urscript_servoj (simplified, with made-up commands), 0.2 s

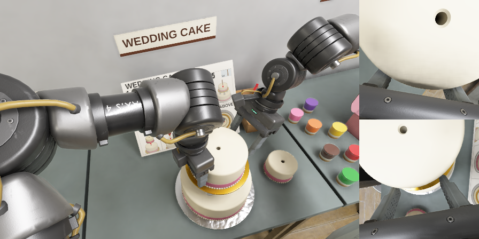R joints 117 42 -98 133 -59 19 101, 405 -145 226, 1 40 -92, 100 -3 0, 69. L joints 122 2 -103 112 -67 25 109, 410 11 209, 0 0 -100, -100 5 0, 71. Torso joints 725. Base. Camera 189 139 704, 60 -29 -75, -51 -86 -8
right: servoj([2.0417, 0.7369, -1.7076, 2.3189, -1.0311, 0.3299, 1.7610])
right: rq_move(96)
left: servoj([2.1307, 0.0418, -1.7911, 1.9612, -1.1726, 0.4408, 1.8995])
left: rq_move(90)
set_torso([0.725])
set_base([0.000, 0.000, 0.0000])

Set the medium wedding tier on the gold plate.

right: servoj([2.0433, 0.7592, -1.7067, 2.3175, -1.0323, 0.3366, 1.7503])
left: servoj([2.1330, 0.0541, -1.7907, 1.9650, -1.1740, 0.4439, 1.9004])
set_base([0.000, 0.000, 0.0001])
